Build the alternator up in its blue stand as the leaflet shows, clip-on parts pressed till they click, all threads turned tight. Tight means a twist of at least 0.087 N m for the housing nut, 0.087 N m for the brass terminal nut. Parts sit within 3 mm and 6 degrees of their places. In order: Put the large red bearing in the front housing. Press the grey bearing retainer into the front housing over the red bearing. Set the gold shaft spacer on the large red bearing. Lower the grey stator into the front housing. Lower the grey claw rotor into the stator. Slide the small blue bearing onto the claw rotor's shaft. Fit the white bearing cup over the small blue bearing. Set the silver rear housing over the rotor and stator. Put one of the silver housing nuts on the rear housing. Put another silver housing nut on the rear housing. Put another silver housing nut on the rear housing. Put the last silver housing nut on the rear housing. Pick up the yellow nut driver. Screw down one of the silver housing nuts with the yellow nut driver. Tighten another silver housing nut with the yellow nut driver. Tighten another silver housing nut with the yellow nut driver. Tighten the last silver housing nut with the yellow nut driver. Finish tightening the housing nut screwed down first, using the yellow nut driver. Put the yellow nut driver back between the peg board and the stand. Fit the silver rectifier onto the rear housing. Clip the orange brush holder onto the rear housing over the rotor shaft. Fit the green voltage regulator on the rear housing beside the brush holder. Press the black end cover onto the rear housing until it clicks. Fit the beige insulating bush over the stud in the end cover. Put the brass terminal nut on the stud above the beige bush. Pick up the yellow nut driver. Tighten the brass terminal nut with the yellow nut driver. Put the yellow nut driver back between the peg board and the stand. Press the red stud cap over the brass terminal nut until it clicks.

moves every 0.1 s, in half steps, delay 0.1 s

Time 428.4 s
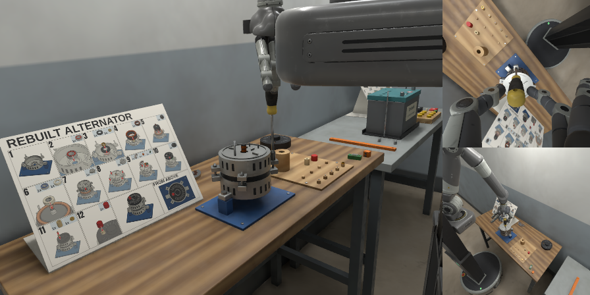C519 R530528459500600500506500400042t500466676i530622659m500532678r470624657e552377408

Rt500505500i500502498m500497501
R502500499500504500500t500512500m500489501
Rm500488500
R500500500500510500500t500509497i500502498m500488496r500498502
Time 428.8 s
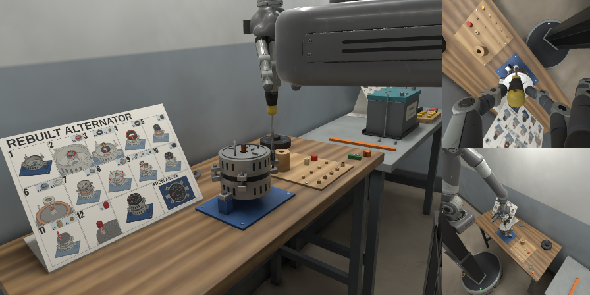C519 R530528459500600500504500400031t500472676i530622660m500526679r470624657e552377408

R498500501500534500500t500519492i500499501m500472487r500496504
R498500501500558500500t500529486i500495504m500457476r500493506
R500498500500580500500t500530486i500492506m500455476r500492506
R499498498500596500500t500531485i500492506m500454474r500492506
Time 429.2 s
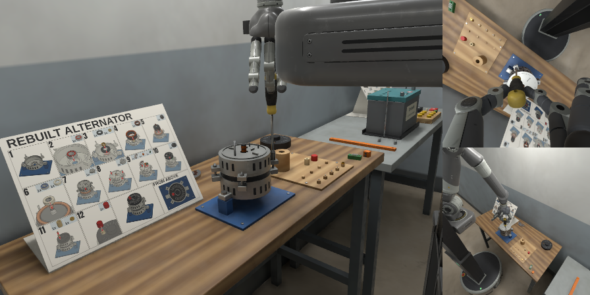C519 R530528459500600500463500407025t500475675i530616664m500524677r470618662e550377407

R499498498500600500500t500531485i500492506m500453473r500492506
R500498500500600500500i500492505r500492505
R501498502500602500500r500492505
R500498500500602500500i500497502r500492505
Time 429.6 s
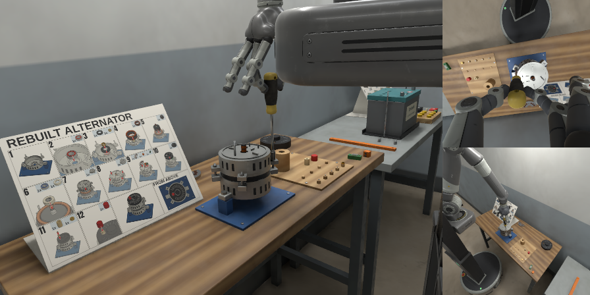C519 R530528459500600500412500453025t500476675i530608670m500524677r470610668e546377406

R500498500500602500500i500495503r500492505
R502498499499602498500i500494503r500492505
R502498499499600498500i500497502r500492504
R499498498500600500500i500497501
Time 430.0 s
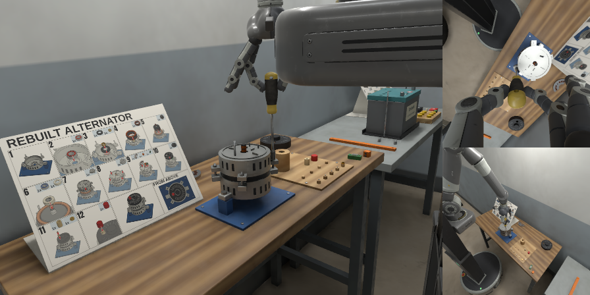C519 R530528459500600500405500530025t500476675i530602674m500524677r470601674e542377405

R499498498500602500500i500497501
R500498500500602500500i500498501r500497501
R500500500499600498500i500497501
R500500500499602498500i500496501
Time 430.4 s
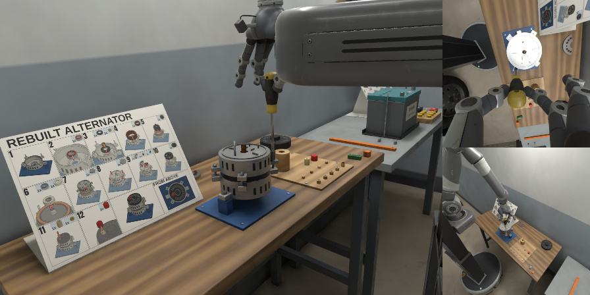C519 R530528459500600500455500589025t500476675i530600674m500524677r470595676e537377404

R499500498500602500500i500497501
R501500497500600500500i500497501
R502498499500600500500
R500500500500602500500
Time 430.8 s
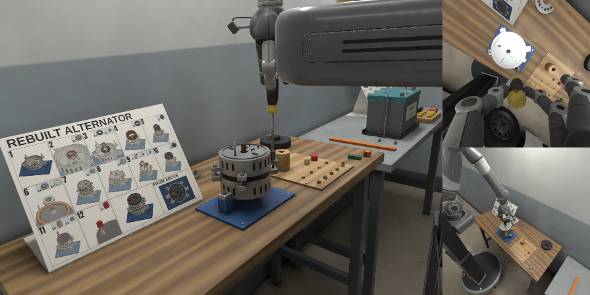C519 R530528459500600500532500595025t500476675i530596676m500524677r470594676e532378402

R498500501500602500500
R499498498500600500500
R499500498500600500500
R500500500500602500500
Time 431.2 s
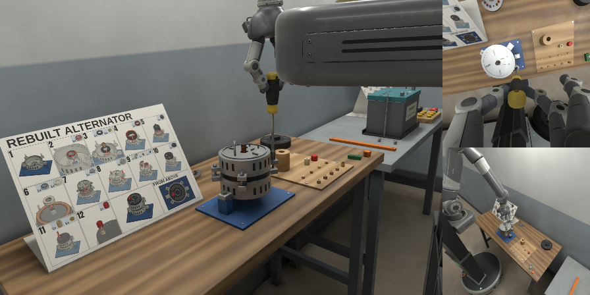C519 R530528459500600500590500543025t500476675i530595676m500524677r470594676e525379400

R498498501500602500500
R498500501500600500500
R500500500500600500500
R500498500500602500500
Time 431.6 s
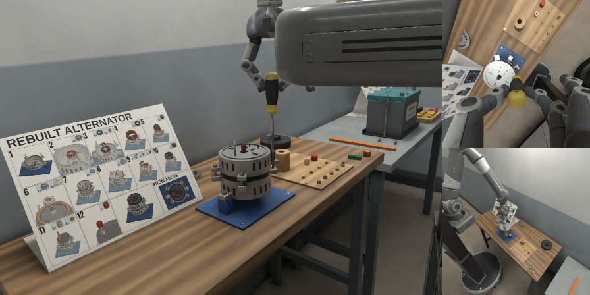C519 R530528459500600500590500456025t500476675i530595676m500524677r470594676e513383397

R500500500500602500500
R500500500500598500500
R500500500500586500500
R500500500500568500500
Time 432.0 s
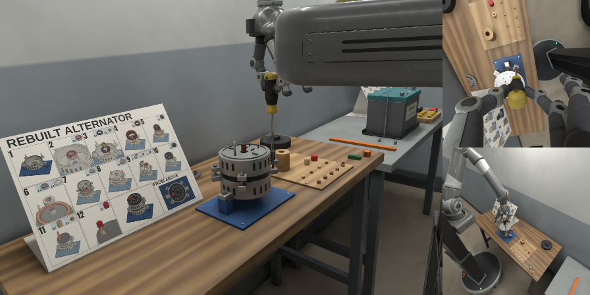C519 R530528459500600500542500409025t500476675i530595676m500524677r470594676e504388395

R500500500500536500500
R500500500500510500500
hold
hold
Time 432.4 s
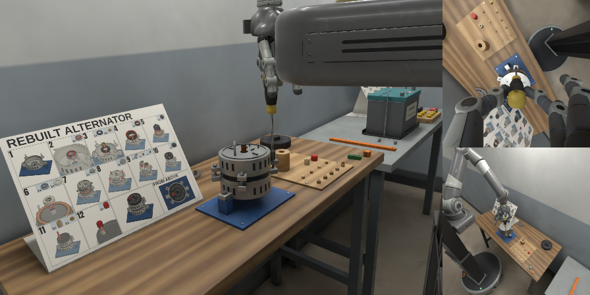C519 R530528459500600500519500402025t500476675i530595676m500524677r470594676e498392394

R500500500500524500500e492506496
R502500499500548500500
R500498500500534500500
hold
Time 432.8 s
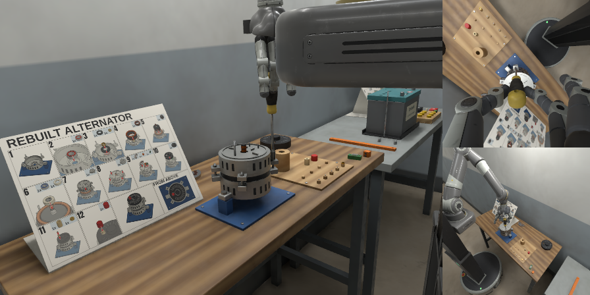C519 R530528459500600499497499400025t500476675i530595676m500524677r470594676e495394393

hold
hold
hold
Rt500524490m500462482
R500500500502498499500t500508498m500486496
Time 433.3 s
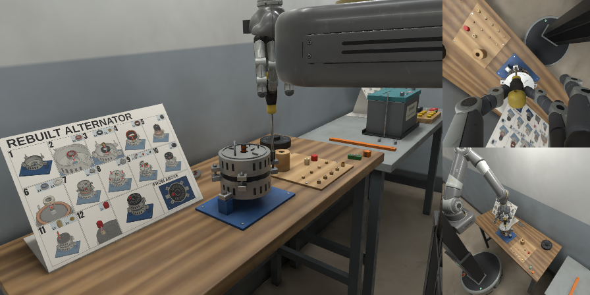C519 R530528459500600499497499400025t500476675i530595676m500524677r470594676e495394393

R502500499502496499500t500499500m500501500
R500500500500490500500t500498500m500502500
R500498500500466500500t500497500m500503500
R500498500500440500500t500496500m500503500
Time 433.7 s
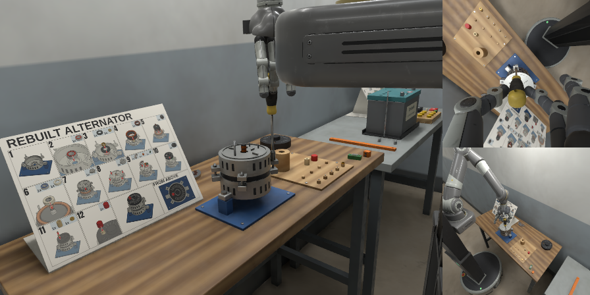C519 R530528459500600500504500400030t500473675i530595676m500527678r470594676e496394393

R502500499500416500500t500494500i500514493m500505500r500514493
R502500499500400500500i500517491m500504500r500517491
R500500500500394500500t500496500i500517490r500517490
R500500500500394500500i500516489r500516489
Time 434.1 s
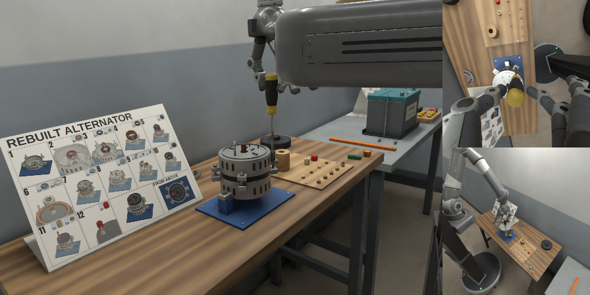C519 R530528459500600500574500433041t500467675i530610668m500531678r470609668e509385396

R500498500500396500500i500514490r500514490
R500498500498396501500i500511492r500511492
R500500500498394501500
R500500500500394500500i500502498r500502498
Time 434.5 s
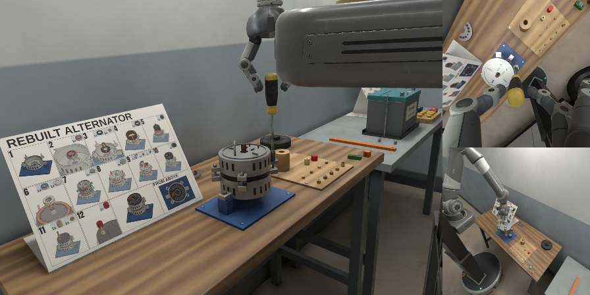C519 R530528459500600500600500510042t500467675i530624658m500532678r470624658e520381399

R499500498501394502500
R499500498500394500500i500502498r500502498
R500498500500396500500i500503497r500503497
R500498500498396501500
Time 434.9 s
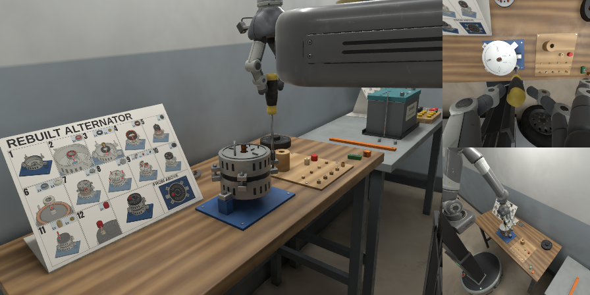C519 R530528459500600500560499580042t500466675i530622659m500532678r470622659e528379401

R502500499498394501500
R500500500500394500500i500504496
R500500500500396500500
R500500500500396500500
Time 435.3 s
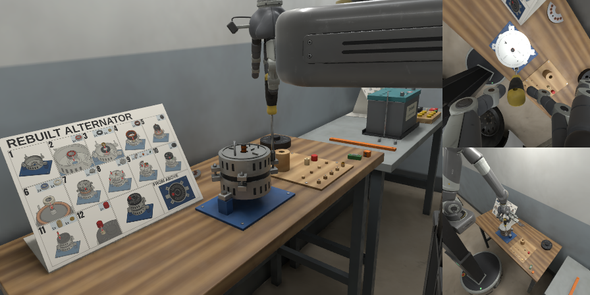C519 R530528459500600500491500600042t500466675i530622659m500532678r470622659e533378402

R500500500500394500500
R502500499498394501500
R500500500498396501500
R501500502500396500500
